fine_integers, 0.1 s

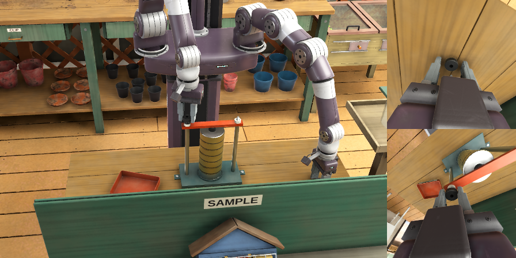R 410 -87 276, 0 0 -100, 33 94 0, 30. L 486 389 12, 0 0 -100, 98 18 0, 50. Base. Camera 1605 -217 1168, -78 10 -62, 11 99 2
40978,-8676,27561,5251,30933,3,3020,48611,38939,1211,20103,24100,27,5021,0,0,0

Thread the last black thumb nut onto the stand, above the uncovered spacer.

40905,-8629,26759,5259,30932,-16,2075,48586,38927,1019,20066,24079,37,5033,0,2,2
